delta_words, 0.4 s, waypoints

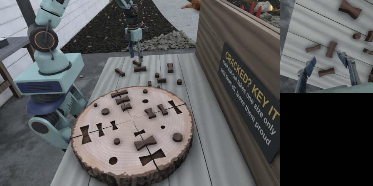R -64 485 1049, 0 100 -1, 57 -1 -82, 85. Base. Camera 574, -5 59 80, 100 8 0

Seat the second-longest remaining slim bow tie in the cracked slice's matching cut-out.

R left 5 down 30 away 68 ccw 1 B500500500
